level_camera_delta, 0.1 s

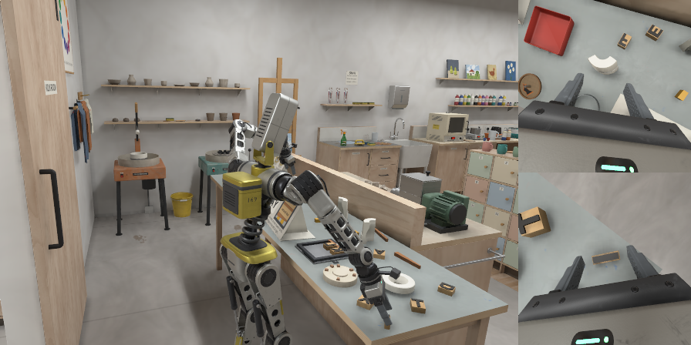R 435 704 1024, 46 88 -16, -34 0 -94, 75. L 205 490 2162, 29 86 43, 49 25 -84, 70. Base. Camera 745, 1 23 97, 100 -2 0

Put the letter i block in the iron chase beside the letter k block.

R502508499500500500500 L500500500
